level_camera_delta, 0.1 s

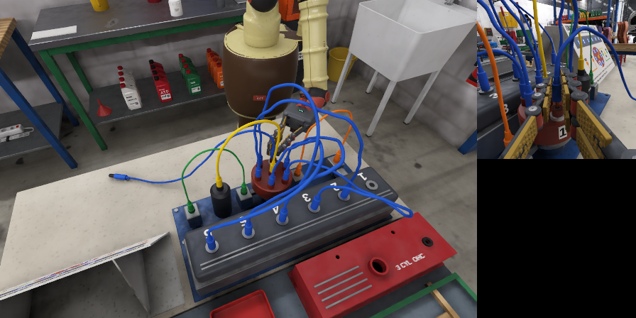R 92 499 467, -56 -1 -83, -83 1 56, 12. Base. Camera 659, -2 76 65, 100 2 0

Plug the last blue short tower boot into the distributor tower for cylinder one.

R501497502500500500488 B500500500
